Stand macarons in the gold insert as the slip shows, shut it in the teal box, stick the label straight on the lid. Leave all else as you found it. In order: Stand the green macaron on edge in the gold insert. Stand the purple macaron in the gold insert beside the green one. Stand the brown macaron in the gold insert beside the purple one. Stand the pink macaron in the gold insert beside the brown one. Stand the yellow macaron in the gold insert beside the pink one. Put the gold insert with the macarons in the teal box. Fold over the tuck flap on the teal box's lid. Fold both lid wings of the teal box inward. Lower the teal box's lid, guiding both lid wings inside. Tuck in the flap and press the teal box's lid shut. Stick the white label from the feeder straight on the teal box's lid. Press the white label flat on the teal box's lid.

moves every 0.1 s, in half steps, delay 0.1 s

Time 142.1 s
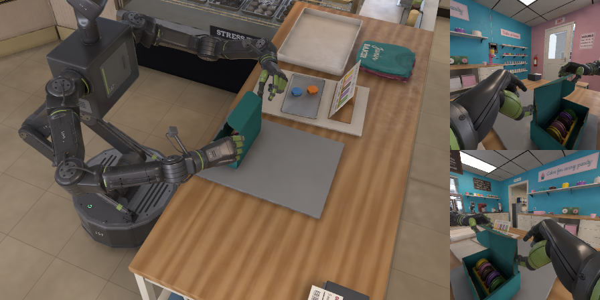C548 R510740470544556571583444493023t515521624i515573625m507544574r490540566l479539560e395741437 L537739522470556423445556562023t515479624i515427626m507456574r490460566l479461560e487758619

R507490542495490486500t501500500 L470490470491510487500
R506492526497494492500 L483492481
hold
R498496504500500498500
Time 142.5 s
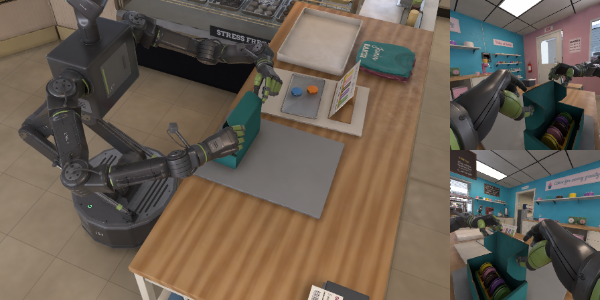C548 R511738478545554571577436501024t514520624i515573625m507544574r490540566l479539560e398744439 L531738517470554422455564562024t514480624i515427626m507456574r490460566l479461560e486760616

hold
hold
Lt501499500
R498498502t502501500
R490500507500498494500 L490500505494502494500
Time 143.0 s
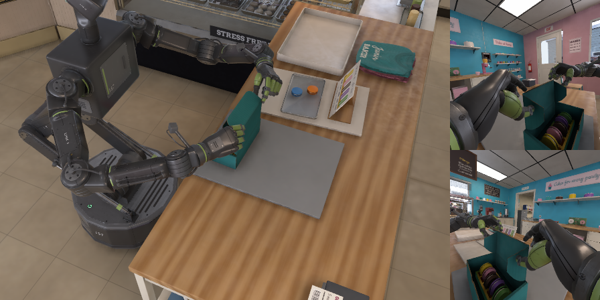C548 R511738478545554571576435501024t514520624i515573625m507544574r490540566l479539560e398744439 L531738517470554422455564562024t514480624i515427626m507456574r490460566l479461560e486760616

R479506514499494480500 L479506512485506487500
R471510516496488470500t502502500e491572517 L469512516479512481500t502499500
R469514516496486468500t501502500e500582526 L469512516476514478500
R473516514496484468500e504576532 L473514514476516478500
